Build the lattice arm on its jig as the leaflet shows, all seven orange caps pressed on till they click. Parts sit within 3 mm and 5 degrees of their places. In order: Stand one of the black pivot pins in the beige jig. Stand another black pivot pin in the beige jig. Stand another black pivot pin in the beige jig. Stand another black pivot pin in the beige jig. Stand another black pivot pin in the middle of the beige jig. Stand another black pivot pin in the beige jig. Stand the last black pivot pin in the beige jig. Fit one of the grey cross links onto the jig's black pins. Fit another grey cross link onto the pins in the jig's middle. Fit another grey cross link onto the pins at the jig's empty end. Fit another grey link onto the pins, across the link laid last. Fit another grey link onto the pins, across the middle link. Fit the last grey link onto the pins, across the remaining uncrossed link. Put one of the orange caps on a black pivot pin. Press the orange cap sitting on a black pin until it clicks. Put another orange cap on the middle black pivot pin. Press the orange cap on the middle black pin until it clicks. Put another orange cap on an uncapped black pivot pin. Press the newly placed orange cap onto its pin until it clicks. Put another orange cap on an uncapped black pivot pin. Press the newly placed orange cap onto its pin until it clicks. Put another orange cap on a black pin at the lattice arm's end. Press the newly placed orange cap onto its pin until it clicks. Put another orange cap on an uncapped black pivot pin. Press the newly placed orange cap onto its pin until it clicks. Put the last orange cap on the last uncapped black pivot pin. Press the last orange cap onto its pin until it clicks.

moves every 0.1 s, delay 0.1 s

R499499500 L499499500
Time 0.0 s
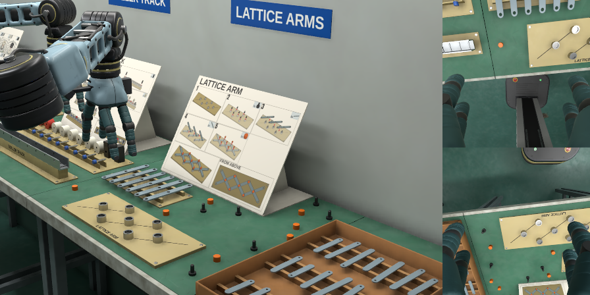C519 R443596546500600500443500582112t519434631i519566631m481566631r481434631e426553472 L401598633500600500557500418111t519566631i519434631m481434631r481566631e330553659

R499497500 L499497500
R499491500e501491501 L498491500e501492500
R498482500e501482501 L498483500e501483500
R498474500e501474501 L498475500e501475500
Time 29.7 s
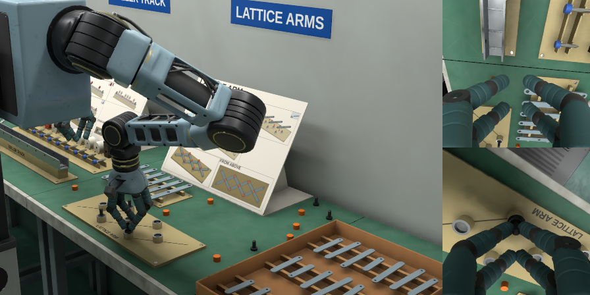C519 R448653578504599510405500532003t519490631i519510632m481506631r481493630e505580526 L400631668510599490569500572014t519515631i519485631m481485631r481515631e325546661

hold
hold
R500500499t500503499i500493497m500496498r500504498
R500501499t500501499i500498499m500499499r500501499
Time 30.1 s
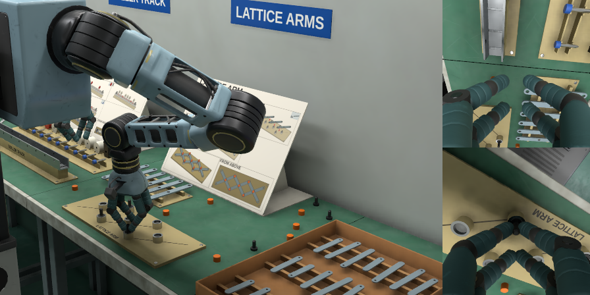C519 R448653577504599510405500532003t519490631i519510632m481506631r481493630e505580526 L400631668510599490569500572014t519515631i519485631m481485631r481515631e326547661

Rt500499500i500501500m500501500r500499500
Rt500497500i500503500m500503500r500497500
R500499499t500495500i500505500m500505500r500495500
R500496499t500493500i500507499m500509500r500493500
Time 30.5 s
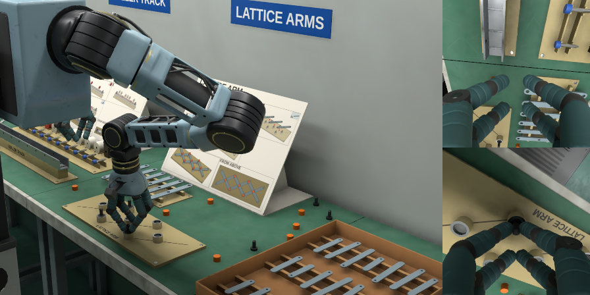C519 R448654578504599510405500532007t519489631i519511632m481507631r481492631e505580526 L400631668510599490569500572014t519515631i519485631m481485631r481515631e326546661

R499487499t500497500i500505499
R502477498i500502499
R518474495500501500500
R537478492i500498500m500499500r500501500
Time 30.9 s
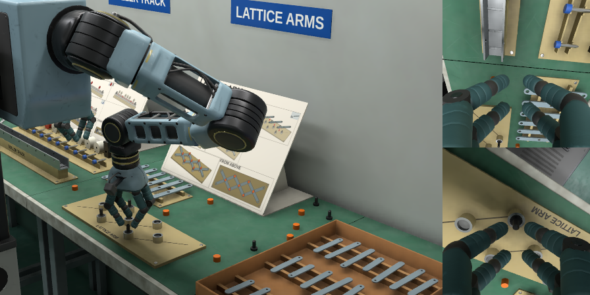C519 R449648577504599510405500532017t519484631i519517631m481515631r481485631e507577525 L400631668510599490569500572014t519515631i519485631m481485631r481515631e325546661

R552488489i500499500m500500501r500499500
R558498488m500500501
R561504488m500501500
R561506488
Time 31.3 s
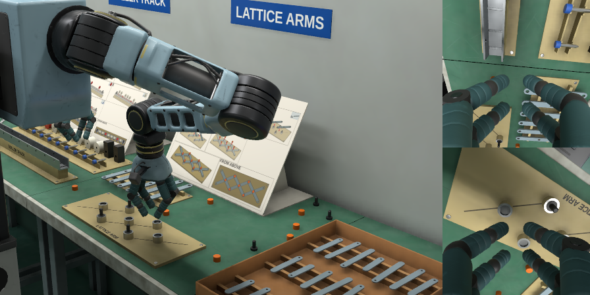C519 R465644575503599510405500532015t519484631i519516631m481515632r481485631e510569513 L400631668510599490569500572014t519515631i519485631m481485631r481515631e325546661

R561505488m500500499
R561506487
R562506487e498483479
R561506487
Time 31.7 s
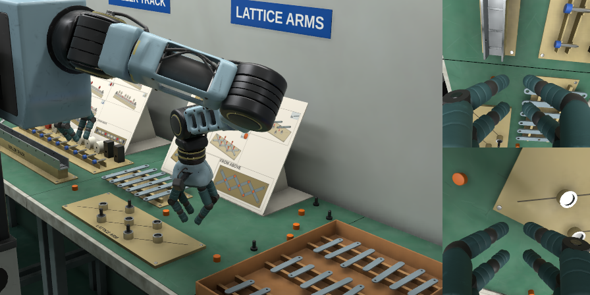C519 R487647572503599510405500532015t519484631i519516631m481516631r481484631e511561501 L400631668510599490569500572014t519515631i519485631m481485631r481515631e325546661

R561506488
R559507488
R549509490
R537509492
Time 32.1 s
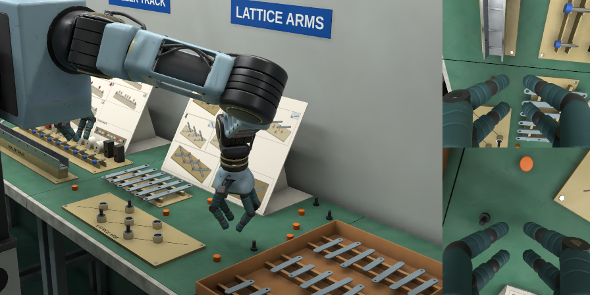C519 R512650568503599510405499532015t519484631i519516631m481516631r481484631e510557496 L400631668510599490569500572014t519515631i519485631m481485631r481515631e325547661

R520507495
hold
R501500499
hold
